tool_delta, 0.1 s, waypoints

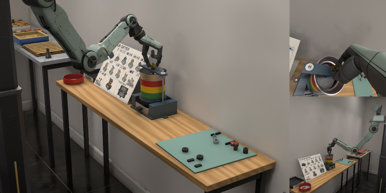R 42 700 2392, 2 100 -1, 99 -2 14, 14, tips 20 33 148, 20 78 150, 9 54 76, -14 51 68. Base. Camera 966, 0 35 94, 100 0 0

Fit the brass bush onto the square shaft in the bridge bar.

R500499502500500500486t501512498i502489497m500500500r500500500 B500500500
